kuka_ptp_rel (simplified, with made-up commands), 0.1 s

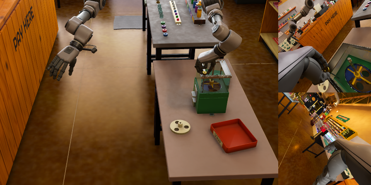R joints 25 6 67 156 37 -161, 685 -275 284, 31 -29 -90, 92 -15 37, 96, tips 15 -12 123, 26 105 124, 5 106 125, -16 106 122, -40 102 103. L joints 25 23 66 57 -103 -102, 467 370 255, 0 0 -100, 14 99 0, 15, tips 15 -31 124, 22 -61 125, 5 -60 125, -12 -41 57, -27 -38 53. Torso joints 672. Base. Camera 1967 384 1179, -79 -18 -58, -22 98 -1

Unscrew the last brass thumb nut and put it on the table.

L: PTP_REL {A1 -2.32, A2 1.05, A3 3.04, A4 1.79, A5 3.36, A6 5.68}
L: GRIP(0.0)
L: SET_thumb({thumb_x 0.0, thumb_y -1.1, thumb_z -0.5})
L: SET_index({index_x 0.0, index_y 1.0, index_z -0.1})
L: SET_middle({middle_x 0.0, middle_y 1.0, middle_z -0.5})
